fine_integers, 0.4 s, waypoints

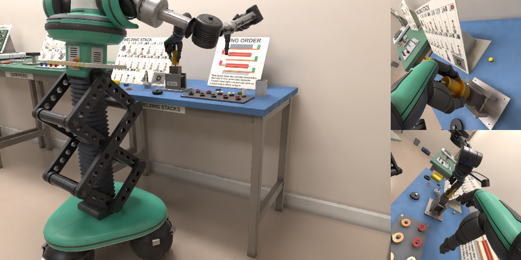R 463 -310 981, 0 43 -90, 0 90 43, 96, tips 15 -12 123, 21 106 124, 4 106 125, -13 107 122, -28 104 102. L 471 -48 911, 0 5 -100, -34 -94 -5, 31, tips 15 -22 124, 24 -69 126, 7 -68 125, -11 -42 56, -22 -42 51. Base. Camera -792 -1146 1049, 76 58 -30, 61 -79 -1
46302,-31033,98067,57,-30651,-6857,9600,1496,-1208,12305,2106,10567,12423,398,10634,12532,-1251,10671,12161,-2811,10438,10221,47112,-4823,91123,-30436,5281,128,3122,1535,-2210,12418,2405,-6860,12556,657,-6802,12530,-1051,-4249,5578,-2213,-4207,5089,0,0,0

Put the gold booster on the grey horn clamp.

46303,-31022,98053,58,-30648,-6861,9600,1492,-1200,12307,2112,10562,12425,393,10631,12533,-1256,10666,12164,-2815,10434,10224,47144,-4812,90589,-30336,5810,131,1621,1733,-3808,12018,2262,-5849,12360,623,-5873,12215,-1073,-4271,5559,-2169,-4207,5078,0,-6,-1
